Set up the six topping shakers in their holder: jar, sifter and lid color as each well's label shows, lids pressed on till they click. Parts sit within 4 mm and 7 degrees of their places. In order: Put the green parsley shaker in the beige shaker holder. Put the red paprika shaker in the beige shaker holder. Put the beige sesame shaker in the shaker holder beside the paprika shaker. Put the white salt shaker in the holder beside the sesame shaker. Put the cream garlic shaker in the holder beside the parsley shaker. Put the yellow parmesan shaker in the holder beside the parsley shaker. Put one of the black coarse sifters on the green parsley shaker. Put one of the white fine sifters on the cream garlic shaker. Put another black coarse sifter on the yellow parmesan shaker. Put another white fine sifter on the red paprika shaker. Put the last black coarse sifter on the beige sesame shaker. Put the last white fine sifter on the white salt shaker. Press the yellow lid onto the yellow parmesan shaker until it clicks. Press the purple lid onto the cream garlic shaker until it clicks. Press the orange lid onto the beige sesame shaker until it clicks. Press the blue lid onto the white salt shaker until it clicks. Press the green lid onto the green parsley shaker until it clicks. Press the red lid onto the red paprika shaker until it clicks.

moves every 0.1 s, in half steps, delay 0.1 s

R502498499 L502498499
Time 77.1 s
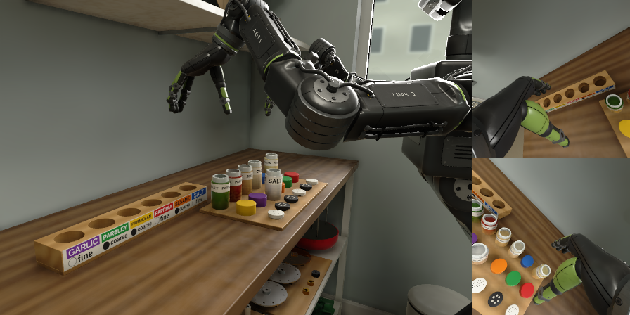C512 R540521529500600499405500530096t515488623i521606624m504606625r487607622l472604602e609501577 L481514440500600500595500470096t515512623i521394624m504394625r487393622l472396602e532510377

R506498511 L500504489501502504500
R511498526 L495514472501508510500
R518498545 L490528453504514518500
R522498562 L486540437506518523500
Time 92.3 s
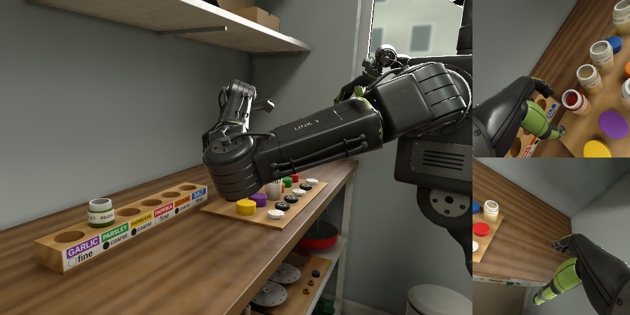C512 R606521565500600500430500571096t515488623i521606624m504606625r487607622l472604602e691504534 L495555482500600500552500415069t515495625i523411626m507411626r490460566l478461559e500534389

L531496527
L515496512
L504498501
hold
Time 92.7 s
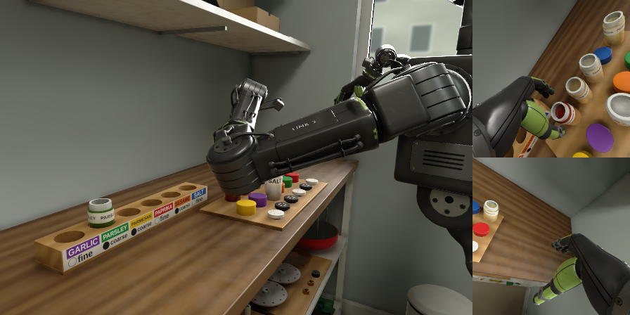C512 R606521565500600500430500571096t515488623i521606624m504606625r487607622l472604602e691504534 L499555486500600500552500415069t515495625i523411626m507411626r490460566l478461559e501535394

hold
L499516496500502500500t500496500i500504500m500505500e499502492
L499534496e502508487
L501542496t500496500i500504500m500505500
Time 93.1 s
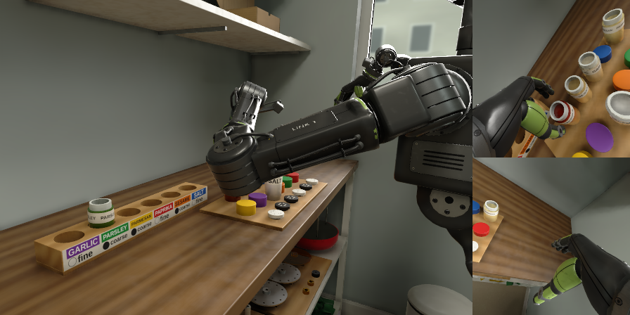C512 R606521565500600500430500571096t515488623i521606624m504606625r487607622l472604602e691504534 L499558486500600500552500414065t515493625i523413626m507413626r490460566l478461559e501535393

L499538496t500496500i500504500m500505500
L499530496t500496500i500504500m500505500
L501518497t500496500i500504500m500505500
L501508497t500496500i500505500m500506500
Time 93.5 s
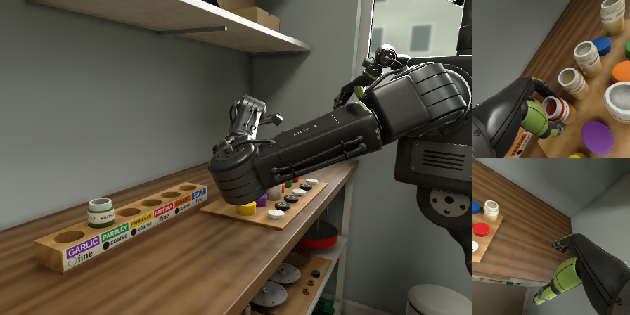C512 R606521565500600500430500571096t515488623i521606624m504606625r487607622l472604602e691504534 L499566486500600500552500414054t515488625i523419626m507420626r490460566l478461559e502538391

Lt500496500i500505500m500506500
Lt500496500i500505500m500506500
L501498497t500501500i500506500m500500499
Lt499500500i500501500m500502500
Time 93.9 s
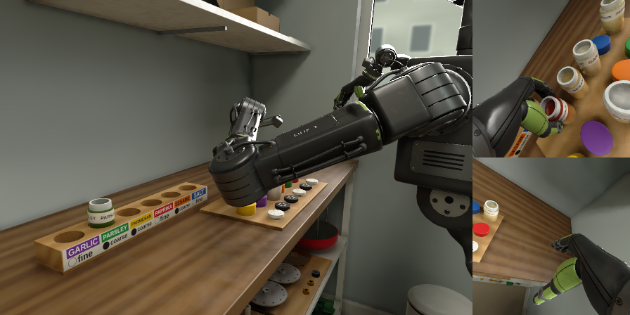C512 R606521565500600500430500571096t515488623i521606624m504606625r487607622l472604602e691504534 L499566486500600500552500414047t515487625i524424626m507425626r490460566l478461559e502539391

L501496497t500489498i500504499m500506498r500500499l501500499
L499480496t501478496i499508498m499511497r500500497l501499497
L495460493t502472494i499512498m499513496
L476452481i499512498r500500497l501500497
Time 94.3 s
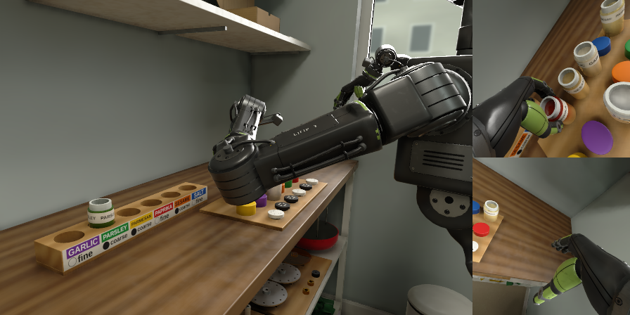C512 R606521565500600500430500571096t515488623i521606624m504606625r487607622l472604602e691504534 L498562485500600500552500414044t515484624i524425625m506426625r490460563l479460557e502537391

L454452465t502473494i499514497m500515495r500500497l500500498
L434464451l500500498
L423478444r500500497l500500498
L420486441
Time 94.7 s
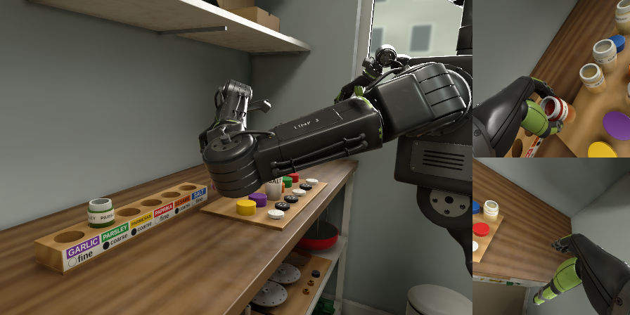C512 R606521565500600500430500571096t515488623i521606624m504606625r487607622l472604602e691504534 L485555476500600500552500414043t515484624i524425625m506426625r490460560l479461554e500532383

L420488441m500514496r500499497l500499498
L421490443
L423492442
L423492442t503473494r500499498l500499498
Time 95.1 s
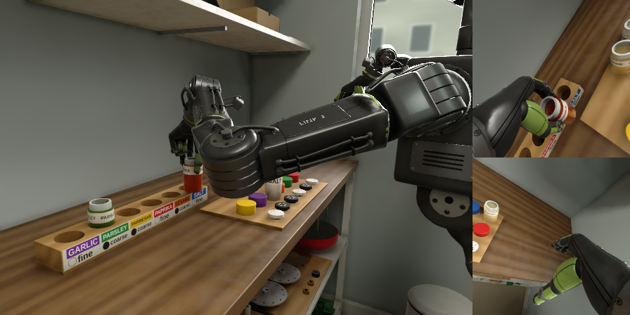C512 R606521565500600500430500571096t515488623i521606624m504606625r487607622l472604602e691504534 L467553464500600500551500414043t515484624i524426625m507426625r490459558l478460552e500528373

L423492444
L432494450
L441496457501498502500r499498499l500499500e500486487
L457500468
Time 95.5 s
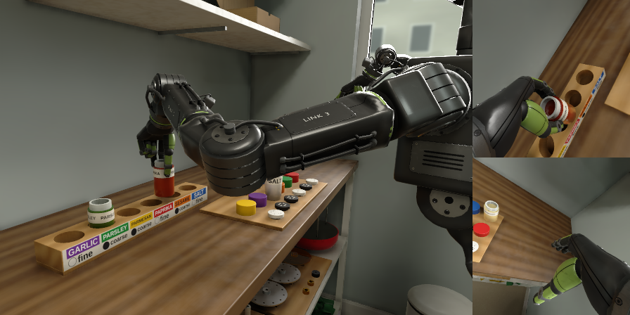C512 R606521564500600500430500571096t515488623i521606624m504606625r487607622l472604602e691504534 L451553453500600500552500414043t516484624i524426625m507427625r490458556l478459551e500526369

L472502476
L487502488
hold
hold
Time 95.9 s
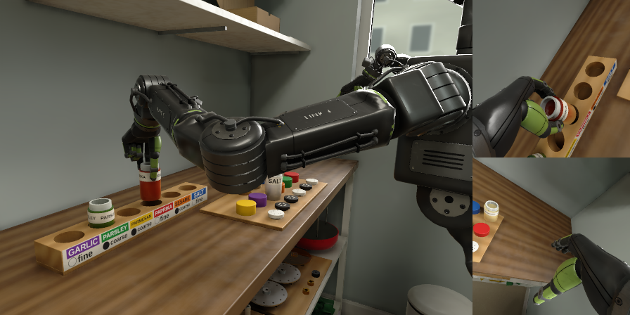C512 R606521564500600500430500571096t515488623i521606624m504606625r487607622l472604602e691504534 L447554450500600500552500415043t516484624i524426625m507427625r490457556l478458551e500525368

hold
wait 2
L504498499
L504496501
L504496499
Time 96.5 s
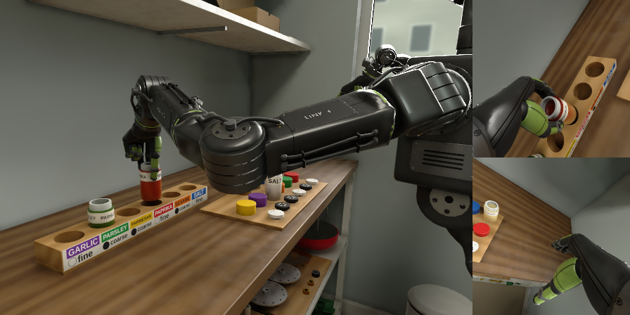C512 R606521564500600500430500571096t515488623i521606624m504606625r487607622l472604602e691504534 L448554450500600500552500415043t516484624i524426625m507427625r490457556l478458551e500525368

hold
hold
hold
L500504500
L499510498
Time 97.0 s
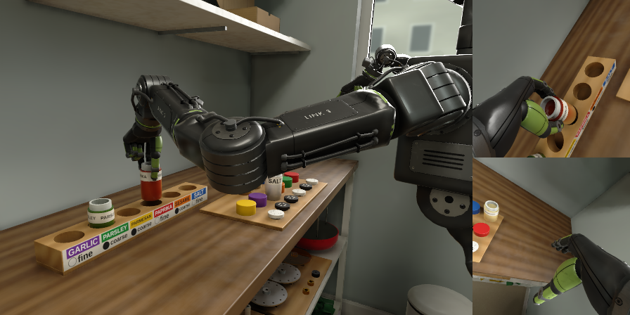C512 R606521564500600500430500571096t515488623i521606624m504606625r487607622l472604602e691504534 L448554450500600500552500415043t516484624i524426625m507427625r490457556l478458551e500525368

L501516497
L501522497
L502534499
L502540499
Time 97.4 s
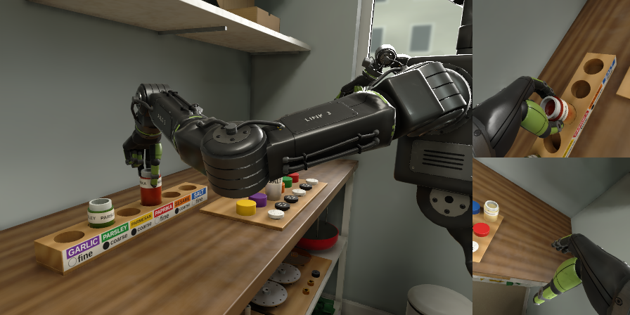C512 R606521564500600500430500571096t515488623i521606624m504606625r487607622l472604602e691504534 L447560450500600500552500415043t516484624i524426625m507427625r490457556l478458551e501527367

L502538499
L499526498
L501514497
hold
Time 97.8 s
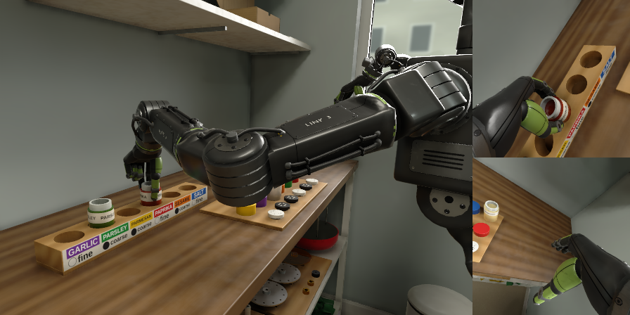C512 R606521564500600500430500571096t515488623i521606624m504606625r487607622l472604602e691504534 L447567450500600500552500415043t516484624i524426625m507427625r490457556l478458551e502530367

hold
hold
Lt502479496i498510498m500510497
L502496499t500493499i499503499m500504499
Lt500501500i500499500m500499500
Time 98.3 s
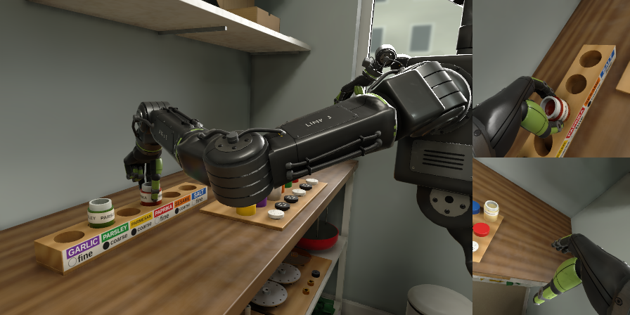C512 R606521564500600500430500571096t515488623i521606624m504606625r487607622l472604602e691504534 L447567450500600500552500415044t516485624i524425625m507426625r490457556l478458551e502530367

L502494499t500503500i500497500m500497500
L501490497t500504500i500495500m500495500
L502486499t500512500i500486500m500484500r500502504l501502503
L512482509t499509500i500489500m500487500l500501503
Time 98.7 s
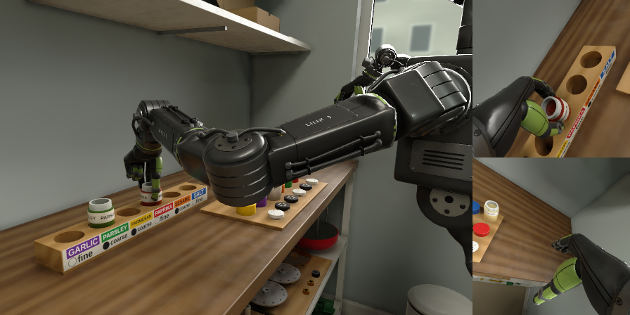C512 R606521564500600500430500571096t515488623i521606624m504606625r487607622l472604602e691504534 L448565450500600500552500415057t516491624i524418625m507419626r490457557l478458552e502529367

L526478520t499505500m500492500r500502507l500501504
L544478535r500500504l500501502
L560480549t500499500r500500502l501502504
L571484558r500500502
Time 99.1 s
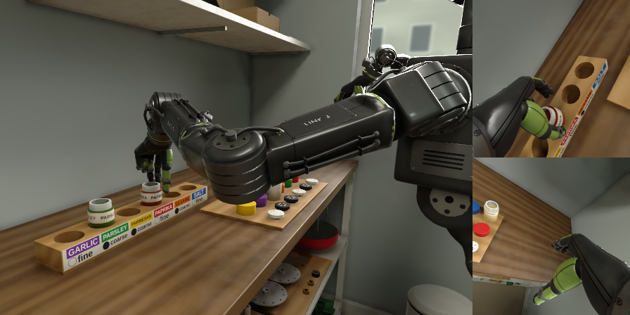C512 R606521564500600500430500571096t515488623i521606624m504606625r487607622l472604602e691504534 L456561458499600500552500415070t515496624i524411625m507411626r490459563l478460556e501530370

L574486561r500500502l501501503
L575488563r500500502
L575490563r500500502l500500501e495506546
L577490562
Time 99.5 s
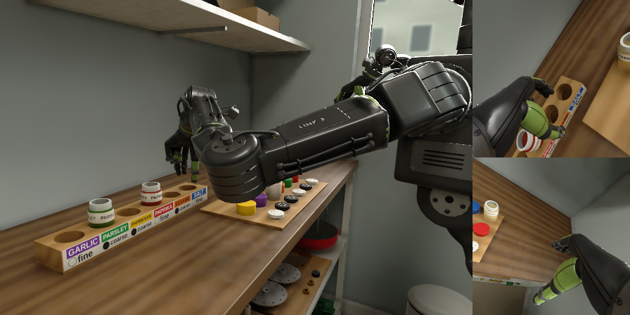C512 R606521565500600500430500571096t515488623i521606624m504606625r487607622l472604602e691504534 L472559472499600500552500415069t515495624i524411625m507411626r490459565l479461559e500532379

L576490560r500501501
L575490563
L575490563
L574488561
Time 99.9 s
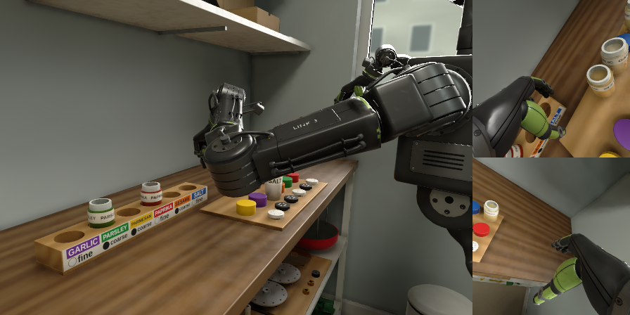C512 R606521565500600500430500571096t515488623i521606624m504606625r487607622l472604602e691504534 L487557484499600500552500415069t515495624i524411625m507411626r490460566l478461559e500533389

L574490559
L565490553
L556492546
L544494533
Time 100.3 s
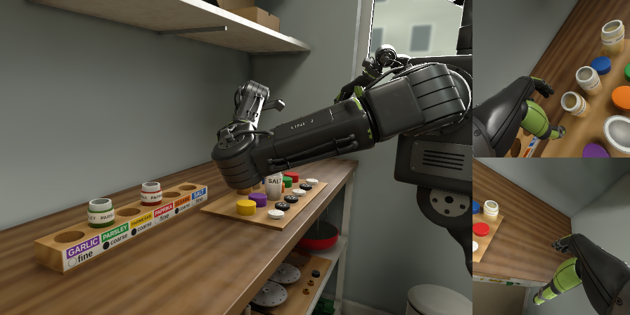C512 R606521565500600500430500571096t515488623i521606624m504606625r487607622l472604602e691504534 L504555499499600500552500415069t515495624i524411625m507411626r490460566l478461559e503535407

L528494520
L513496508
hold
hold
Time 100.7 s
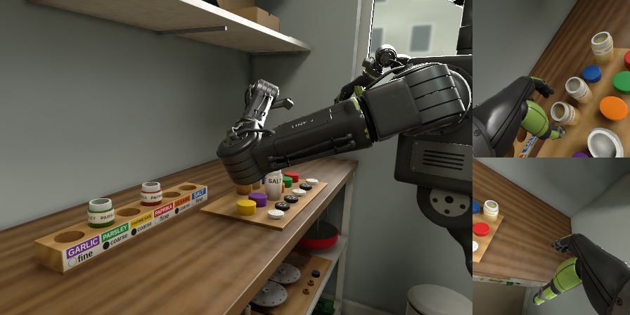C512 R606521565500600500430500571096t515488623i521606624m504606625r487607622l472604602e691504534 L508555502499600500552500415069t515495624i524411625m507411626r490460566l478461559e504535411

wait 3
L499500496
hold
L499498496
L499498496
hold
